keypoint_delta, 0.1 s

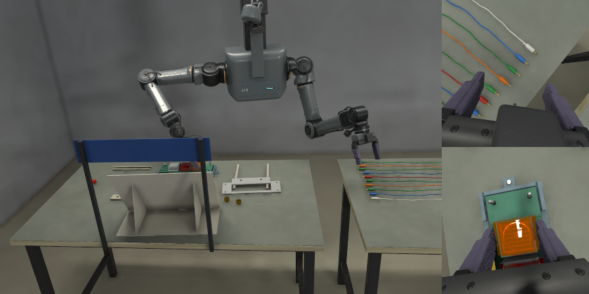R -185 905 1843, 44 90 -5, -13 0 -99, 62. L 607 808 1582, 16 91 -39, -93 0 -37, 94. Base. Camera 958, -3 40 91, 100 7 0

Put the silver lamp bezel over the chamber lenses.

R509479494500501534493502471 L500500500 B500500500
